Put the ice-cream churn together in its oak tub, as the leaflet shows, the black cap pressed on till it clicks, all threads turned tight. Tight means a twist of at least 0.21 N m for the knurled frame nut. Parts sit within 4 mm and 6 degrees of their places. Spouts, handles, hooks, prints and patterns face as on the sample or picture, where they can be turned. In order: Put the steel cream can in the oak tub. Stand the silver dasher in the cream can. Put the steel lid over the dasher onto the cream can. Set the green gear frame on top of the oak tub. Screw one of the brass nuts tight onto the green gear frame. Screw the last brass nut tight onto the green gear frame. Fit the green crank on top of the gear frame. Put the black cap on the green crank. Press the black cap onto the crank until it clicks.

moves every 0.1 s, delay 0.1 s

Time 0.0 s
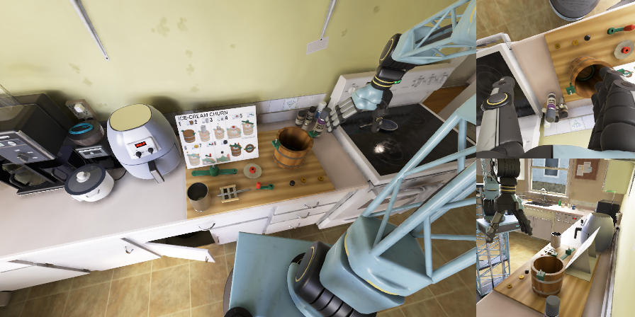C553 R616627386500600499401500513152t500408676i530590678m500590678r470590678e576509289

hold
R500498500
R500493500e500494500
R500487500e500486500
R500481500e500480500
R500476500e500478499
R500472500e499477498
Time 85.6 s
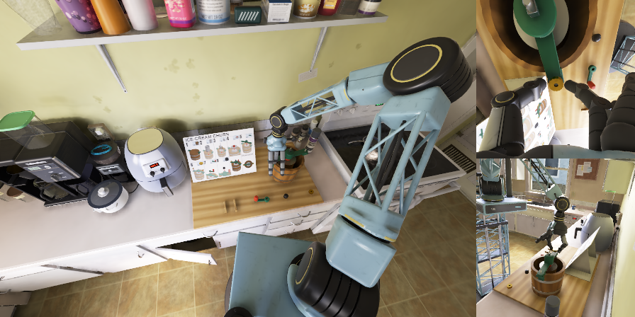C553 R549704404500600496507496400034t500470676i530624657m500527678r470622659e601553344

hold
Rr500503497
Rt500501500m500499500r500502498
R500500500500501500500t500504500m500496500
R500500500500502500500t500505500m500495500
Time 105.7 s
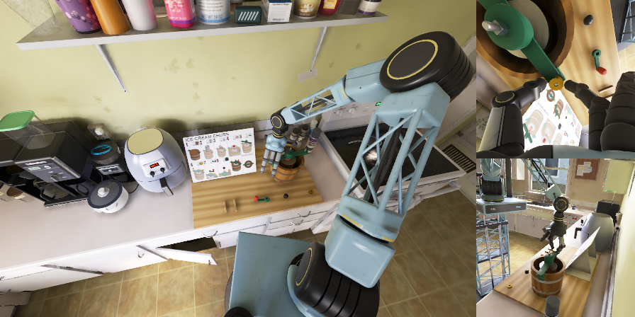C553 R549704404499600497476497403034t500470676i530620661m500527678r470622660e599551343

hold
R499500499500497500500
hold
Rt500501500m500499500r500503498
R500500500500501500500t500505500m500496500
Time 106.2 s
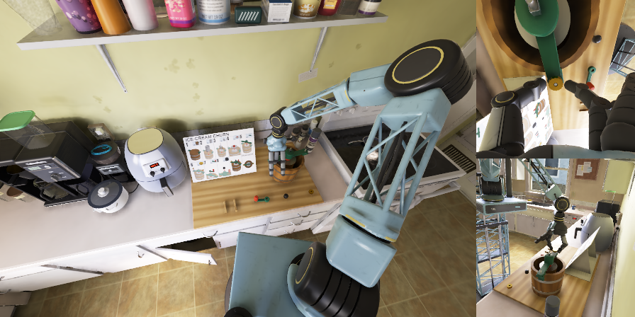C553 R549704404500600496508496400034t500470676i530625657m500527678r470622659e603554344

R500500500500502500500m500495500
R500500500500503500500t500505500m500495500
R500500500500504500500t500505500m500495500
R500500500500506500500t500505500m500500499
R500500500500509500500t500501499m500497499e499499500
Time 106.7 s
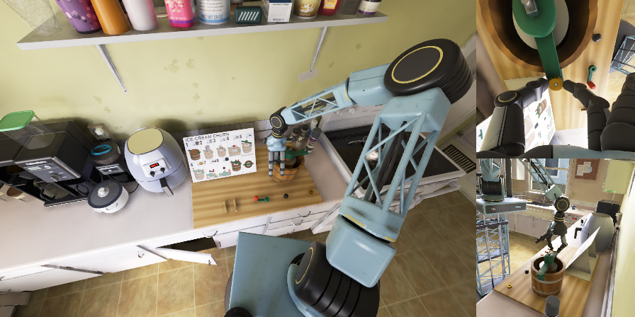C553 R549704404500600496504496400025t500475676i530625657m500524679r470624657e602553344

R500500500500513500500t500504498i500498502m500493497r500497502
R501500500500518500500t500506497i500494505m500487496r500493506
R501500500500529500500t500507498i500492506m500486496r500493506
R500499500500541500500t500507498i500492506m500487496r500492506
R500499500500549500500i500492506r500492506
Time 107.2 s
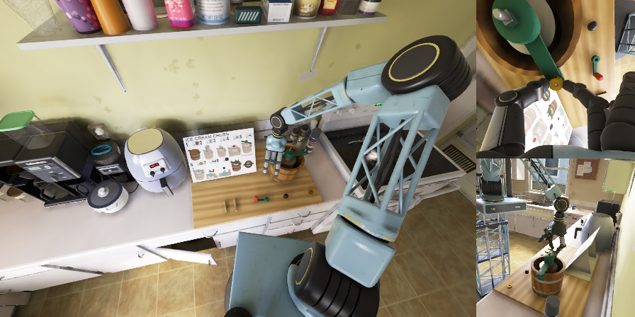C553 R549704404499600497474496404023t500476675i530620661m500523678r470619661e599551344

R500499500500551500500i500492505r500492506
R500499500500552500500i500492505r500492505
R500499500500552500500i500492505r500492505
R500499500500553500500i500492505r500492505
R500500500500554500500i500492505r500492505
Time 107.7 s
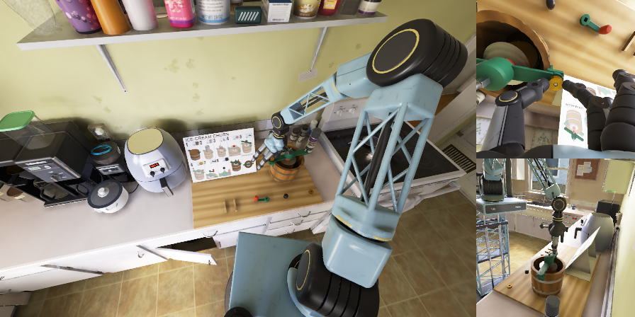C553 R549704404497600499408497462023t500476676i530608669m500522678r470608669e586544342

R500499500500554500500i500492504r500492504
R499499499500555500500i500492504r500493504
R499499500500555500500
R499500500500556500500i500496502m500489496r500496502
R499499500500556500500
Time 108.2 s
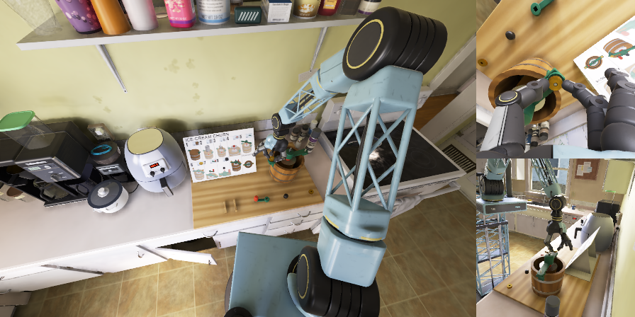C553 R549704404498600502417497556023t500476676i530597675m500522678r470598675e570539341

R499499500501557500500
R499499500501556500500
R499500500500539500500
R499500500500517500500
hold
